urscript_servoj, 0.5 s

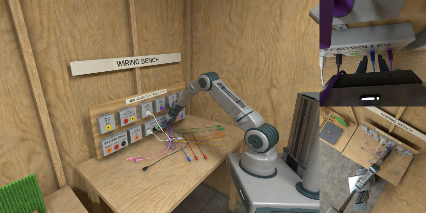R joints 48 48 -4 85 36 15 -42, 533 -541 81, 44 -37 -82, -65 -76 0, 31. Torso joints 519. Base. Camera 445 765 658, 9 -95 -31, -100 -8 -5
servoj([0.8371, 0.8438, -0.0751, 1.4751, 0.6240, 0.2603, -0.7279])
rq_move(184)
set_torso([0.519])
set_base([0.000, 0.000, 0.0000])

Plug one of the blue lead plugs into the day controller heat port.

servoj([1.0095, 0.7653, -0.0060, 1.5201, 0.6078, 0.3171, -0.8390])
set_base([0.000, 0.000, 0.0002])
